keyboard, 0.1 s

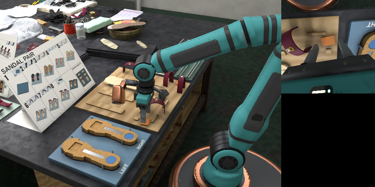R 12 757 975, 0 100 0, -28 0 -96, 60. Camera 805, -1 55 83, 100 1 0

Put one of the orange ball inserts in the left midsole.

> f5
